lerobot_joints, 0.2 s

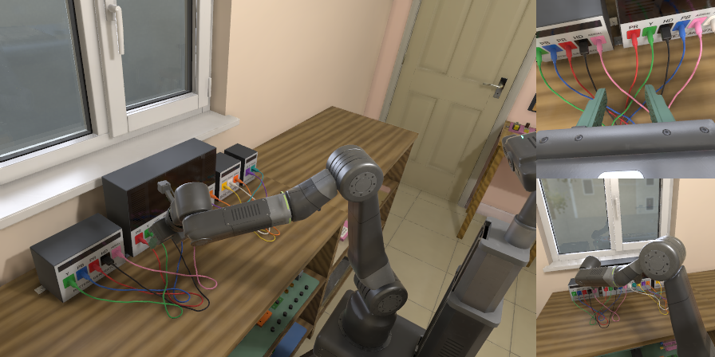R joints -47 32 72 -31 59 64, 585 338 168, 55 -5 -83, -9 -100 0, 50. Torso joints 282. Base. Camera -13 862 851, 42 -74 -52, -83 -55 11
{"j1.pos": -47.0, "j2.pos": 31.6, "j3.pos": 71.8, "j4.pos": -30.7, "j5.pos": 58.6, "j6.pos": 64.4, "grip.pos": 46, "t1.pos": 282.1, "forward.pos": 0.0, "left.pos": 0.0, "turn_left.pos": 0.0}

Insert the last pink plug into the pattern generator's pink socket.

{"j1.pos": -50.5, "j2.pos": 25.2, "j3.pos": 79.5, "j4.pos": -36.9, "j5.pos": 59.9, "j6.pos": 73.4, "grip.pos": 46, "t1.pos": 282.1, "forward.pos": 0.1, "left.pos": 0.0, "turn_left.pos": 0.0}
